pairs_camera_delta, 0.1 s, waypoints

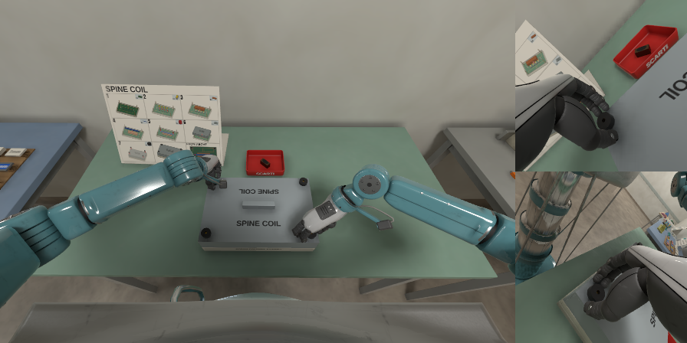R 151 173 576, 0 59 80, -96 24 -17, 34, tips 15 22 124, 24 71 126, 6 72 125. L -143 30 682, 0 60 80, -8 79 -60, 34, tips 15 -22 124, 24 -71 126, 6 -71 125. Base. Head 0 53. Camera 667, 0 -60 -80

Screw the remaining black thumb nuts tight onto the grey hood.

R: position x=-1 y=+0 z=-1 rotation rx=-0.1 ry=-24.8 rz=-33.1 thumb thumb_x=+0 thumb_y=+0 thumb_z=+0 index index_x=+0 index_y=+0 index_z=+0 middle middle_x=+0 middle_y=+1 middle_z=+0 | L: position x=+0 y=-1 z=+0 rotation rx=+0.2 ry=-24.9 rz=-32.7 grip=+1 thumb thumb_x=+0 thumb_y=+0 thumb_z=+0 index index_x=+0 index_y=+0 index_z=+0 middle middle_x=+0 middle_y=+1 middle_z=+0 | base forward=+0 left=+0 turn_left=+0.0 | head pan=-0.7 tilt=+0.4
